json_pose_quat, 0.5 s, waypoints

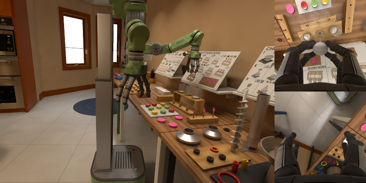R 68 -604 237, 0 0 -100, 71 70 0, 126, tips 18 -74 147, 18 74 147, -18 74 147, -18 -74 147. L 539 -77 299, -1 1 -100, -1 100 1, 25, tips 18 21 146, 18 -21 146, -18 -20 146, -18 21 146. Base. Camera 18 -1222 415, 9 97 -24, 100 -8 5
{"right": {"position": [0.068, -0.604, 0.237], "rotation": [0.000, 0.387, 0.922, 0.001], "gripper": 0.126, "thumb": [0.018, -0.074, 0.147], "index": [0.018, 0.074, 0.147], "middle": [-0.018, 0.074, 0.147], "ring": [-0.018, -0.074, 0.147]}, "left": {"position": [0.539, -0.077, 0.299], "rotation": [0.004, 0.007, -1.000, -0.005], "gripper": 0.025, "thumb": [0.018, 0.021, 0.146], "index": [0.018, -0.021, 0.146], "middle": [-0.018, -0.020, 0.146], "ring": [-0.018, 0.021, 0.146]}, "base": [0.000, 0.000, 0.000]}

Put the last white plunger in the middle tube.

{"right": {"position": [0.067, -0.603, 0.238], "rotation": [0.001, 0.383, 0.924, 0.000]}, "left": {"position": [0.540, -0.082, 0.286], "rotation": [0.001, 0.008, -1.000, 0.000], "gripper": 0.010, "thumb": [0.018, 0.016, 0.144], "index": [0.018, -0.013, 0.144], "middle": [-0.018, -0.013, 0.144], "ring": [-0.018, 0.012, 0.144]}}
